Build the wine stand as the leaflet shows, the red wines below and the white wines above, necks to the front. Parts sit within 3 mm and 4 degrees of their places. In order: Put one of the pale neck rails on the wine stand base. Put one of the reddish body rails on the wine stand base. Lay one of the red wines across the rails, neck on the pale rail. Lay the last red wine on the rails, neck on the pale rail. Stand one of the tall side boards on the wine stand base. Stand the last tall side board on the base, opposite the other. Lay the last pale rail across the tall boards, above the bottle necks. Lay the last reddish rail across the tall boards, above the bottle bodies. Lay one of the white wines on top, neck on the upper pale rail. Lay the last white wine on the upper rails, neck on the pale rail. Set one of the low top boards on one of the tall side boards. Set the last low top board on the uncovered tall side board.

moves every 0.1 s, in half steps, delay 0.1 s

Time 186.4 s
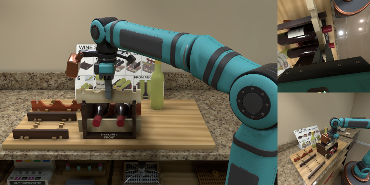C520 R474593484500600500501500400011

R503514499
R501514498
R501512498
R501512498
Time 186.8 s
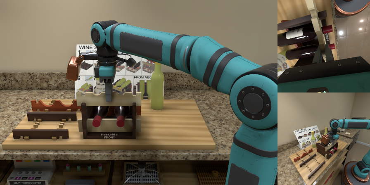C520 R474595484500600500501500400011

R503512497
R503512497
hold
hold
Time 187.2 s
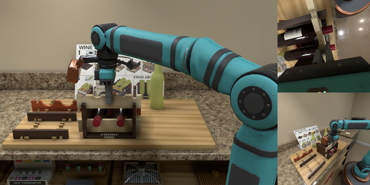C520 R474597484500600500501500400011

hold
R501500498500500500515
hold
hold
R503496499
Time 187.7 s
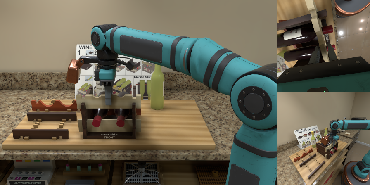C520 R474598484500600500501500400026

hold
R503494499
R503486499
R501474498
R501448498
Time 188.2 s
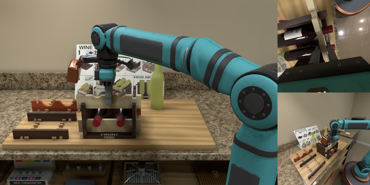C520 R474597484500600500501500400026

R499424497
R490410502
R476414510
R450436527
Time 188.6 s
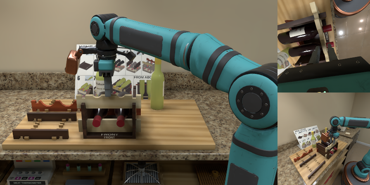C520 R473588484500600500501500400026

R425462545500500500506
R401492567
R386514582
R381530594
